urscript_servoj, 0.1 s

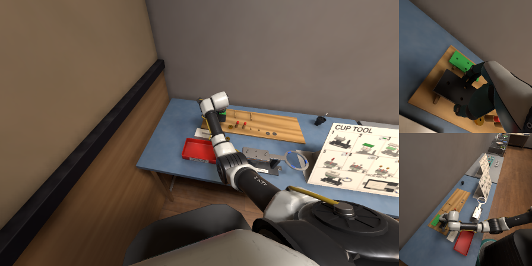R joints 39 1 63 -16 -69 27, 642 -283 75, -1 0 -100, 90 -45 -1, 51, tips 15 14 125, 24 80 125, 6 80 125, -10 43 56, -22 42 51. Torso joints 444. Base. Head -15 50. Camera 67 -23 663, 62 -17 -77, -26 -97 0
servoj([0.6866, 0.0140, 1.1013, -0.2769, -1.2113, 0.4757])
rq_move(120)
set_thumb([0.015, 0.014, 0.125])
set_index([0.024, 0.080, 0.125])
set_middle([0.006, 0.080, 0.125])
set_ring([-0.010, 0.043, 0.056])
set_little([-0.022, 0.042, 0.051])
set_torso([0.444])
set_base([0.000, 0.000, 0.0000])
set_head([-0.2629, 0.8723])

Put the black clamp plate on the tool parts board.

servoj([0.6794, 0.0114, 1.0307, -0.2961, -1.1373, 0.4990])
rq_move(158)
set_thumb([0.016, 0.030, 0.123])
set_index([0.023, 0.072, 0.124])
set_middle([0.006, 0.071, 0.123])
set_ring([-0.010, 0.044, 0.055])
set_little([-0.021, 0.042, 0.051])
set_base([0.000, 0.000, 0.0007])
